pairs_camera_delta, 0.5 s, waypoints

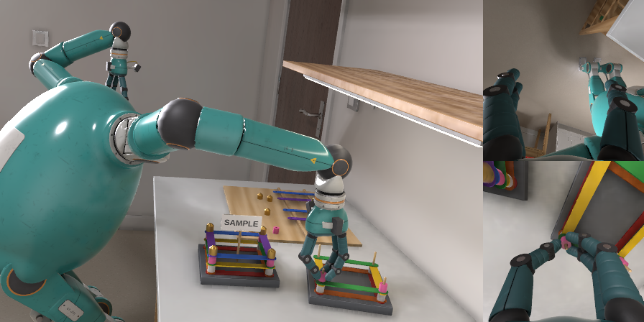R 165 229 1073, -6 96 26, 93 -5 37, 5, tips 0 -11 145, 12 11 146, -12 11 146. L -440 -215 1842, -11 96 24, 57 26 -78, 126, tips 0 75 145, 12 -74 147, -12 -74 147. Base. Camera 537, 11 -96 -25

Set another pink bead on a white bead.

R: position x=+0 y=+3 z=+1 grip=-5 thumb thumb_x=+0 thumb_y=+2 thumb_z=-1 index index_x=+0 index_y=-1 index_z=-1 middle middle_x=+0 middle_y=-2 middle_z=-1 | L: position x=+0 y=+0 z=+0 | base forward=+0 left=+0 turn_left=+0.0
